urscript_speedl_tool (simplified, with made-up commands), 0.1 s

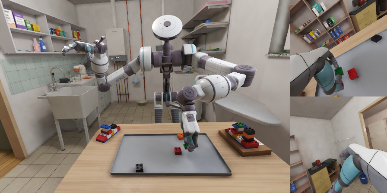R -402 -13 862, 11 54 -84, -85 -39 -36, 119, tips 21 -14 152, 30 130 154, 6 130 155. L 186 434 553, 1 100 -3, -3 3 100, 13, tips 24 -34 134, 27 -80 135, 9 -54 86. Camera 482, -1 29 96, 100 5 0

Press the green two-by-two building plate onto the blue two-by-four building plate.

right: speedl(in_tool([0.000, 0.000, 0.001, 0.00, 0.00, 0.00]), a=5)
right: rq_move(0)
right: set_thumb([0.000, 0.000, 0.000])
right: set_index([0.000, 0.000, 0.000])
right: set_middle([0.000, 0.000, 0.000])
left: speedl(in_tool([0.127, 0.054, -0.141, 0.00, 0.00, 0.18]), a=5)
left: rq_move(255)
left: set_thumb([0.000, 0.000, 0.000])
left: set_index([0.002, 0.010, -0.005])
left: set_middle([0.000, 0.000, -0.015])
